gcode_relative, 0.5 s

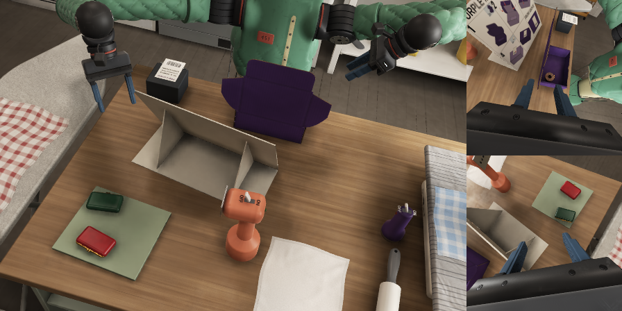R 841 -399 278, 34 28 -90, 54 -84 -5, 71. L 612 205 328, -7 -64 -77, -99 10 0, 40. Base. Camera 1640 -59 1060, -66 -2 -75, -14 99 9

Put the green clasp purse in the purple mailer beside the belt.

T1 G91 G1 X71.0 Y-17.1 Z-95.0 A-2.5 B2.3 C-14.2 S71.0
